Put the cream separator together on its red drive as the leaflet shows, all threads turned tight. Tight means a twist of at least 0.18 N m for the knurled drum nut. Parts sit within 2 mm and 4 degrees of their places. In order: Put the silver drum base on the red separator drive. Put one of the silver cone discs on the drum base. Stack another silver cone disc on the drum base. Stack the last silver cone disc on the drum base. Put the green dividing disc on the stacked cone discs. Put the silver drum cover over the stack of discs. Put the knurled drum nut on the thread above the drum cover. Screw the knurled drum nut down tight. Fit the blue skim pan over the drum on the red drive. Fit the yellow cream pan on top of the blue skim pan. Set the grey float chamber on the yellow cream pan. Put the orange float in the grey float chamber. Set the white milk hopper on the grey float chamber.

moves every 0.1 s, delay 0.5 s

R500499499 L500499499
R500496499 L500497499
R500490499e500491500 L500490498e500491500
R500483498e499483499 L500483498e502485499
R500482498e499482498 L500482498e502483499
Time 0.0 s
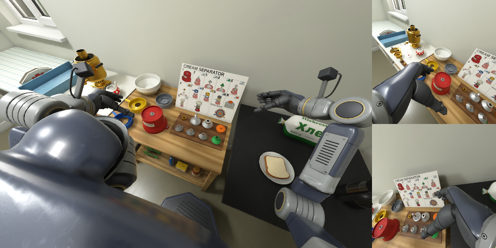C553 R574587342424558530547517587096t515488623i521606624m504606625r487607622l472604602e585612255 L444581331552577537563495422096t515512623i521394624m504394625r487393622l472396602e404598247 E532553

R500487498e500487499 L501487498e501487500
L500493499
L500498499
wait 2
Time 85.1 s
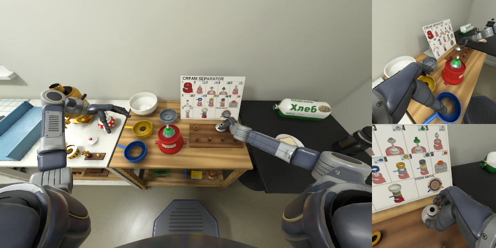C552 R560662375455582536563500578032t515514624i515579625m507544574r490541566l478539559e612591278 L418620345548582469445500416096t515512623i521394624m504394625r487393622l472396602e398605271 E500552

hold
Rt500505500
Rt500504500i500495500
Rt500504500
Ri500496500
Rt500504500i500496500
Rt500504500i500496500
Rt500504500i500496500
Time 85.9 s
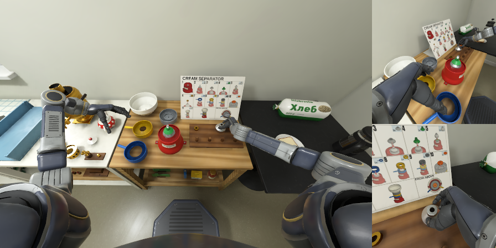C552 R560662375455582536563500578025t515519624i515575625m507544574r490541566l478539559e612591278 L418620345548582469445500416096t515512623i521394624m504394625r487393622l472396602e398605271 E500552

Rt500504500i500496500
Rt500501500i500499500
Rt500507498i500494498r500500499
Rt501513496i502487496m500500497r500500497l501501497
Rt501517495i502483495
Rm500500497r500500497
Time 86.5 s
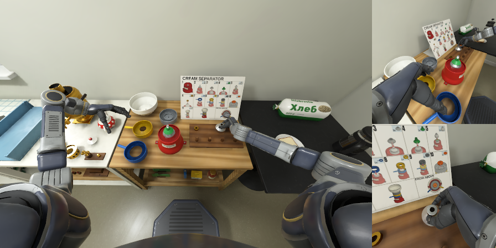C552 R560662375455582536563500578016t515525625i515568626m507544574r490541566l478539559e612591278 L418620345548582469445500416096t515512623i521394624m504394625r487393622l472396602e398605271 E500552

Rm500500497r500500497l501500498
Rm500500497l500500498
Rm500500497r500500497l500500498
hold
R501493499m500500497r500500497l500501498
R501481499500499500500
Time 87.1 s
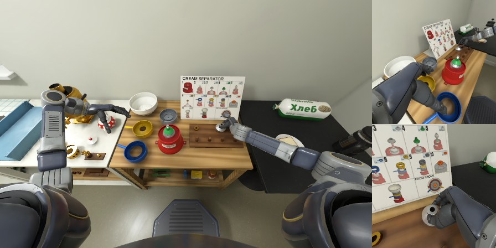C552 R560662375456582536563500578014t515526624i515566625m507544571r490541563l479540557e612591278 L418620345548582469445500416096t515512623i521394624m504394625r487393622l472396602e398605271 E500552

R500467499
R499456499500499500500m500500497r499501498l500501498e511468506
R496450498e510462508
R492449497500499500500e508462507
R486451495500498500500m500501499r500501499e504466508
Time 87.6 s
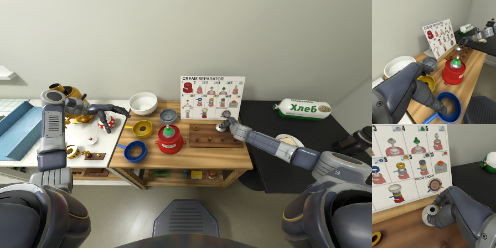C552 R560661375455582536563500578014t515526624i515566625m507544567r491541560l479540554e612591278 L418620345548582469445500416096t515512623i521394624m504394625r487393622l472396602e398605271 E500552

R480453493500498500500e501470509
R473457491500497500500e497476511
R466463489500496500500e492481515
R460471488500495500500e490483518
R456478486500494501500e485490521
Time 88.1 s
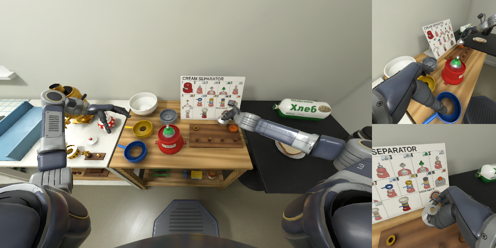C552 R558638374455582536562500579014t515526624i515566625m507544563r490542557l478542551e617575280 L418620345548582469445500416096t515512623i521394624m504394625r487393622l472396602e398605271 E500552

R453485485500493500500e482496523
R452491485500493500500e479498525
R452496485500494500500e476502526
R451498485500495501500e471505527
R451499484500495501500e469506526
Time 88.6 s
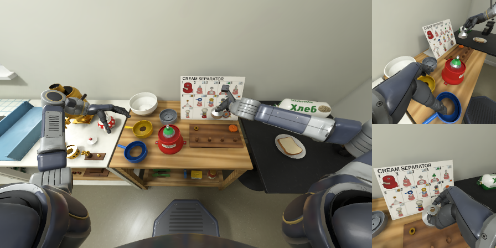C552 R540615369453582532556499583014t515526624i515566625m507545562r490542556l478542551e614560289 L418620345548582469445500416096t515512623i521394624m504394625r487393622l472396602e398605271 E500552

R451500484500495500500e465504526
R452500485500495500500e463505524
R452499485500495500500e460504522
R452499484500495500500e461505519
R454499485500495500500e460504516
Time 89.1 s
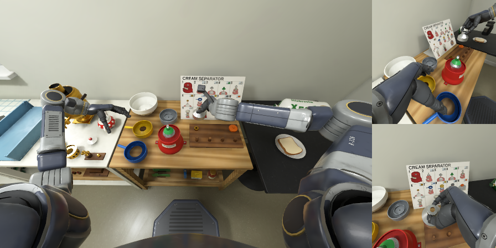C552 R516612361450582527547500588014t515526624i515566625m507545562r490542556l478542551e603561300 L418620345548582469445500416096t515512623i521394624m504394625r487393622l472396602e398605271 E500552

R463503487500496500500e468505511
R477508491e478507506
R490509495501499501500e489506502
R498504498
hold
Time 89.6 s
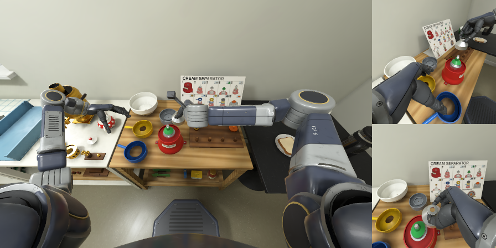C552 R489612353447582522538500592014t515526624i515566625m507545562r490542556l478542551e583563313 L418620345548582469445500416096t515512623i521394624m504394625r487393622l472396602e398605271 E500552

hold
hold
R501508500
R502518500
R502524500e499512499
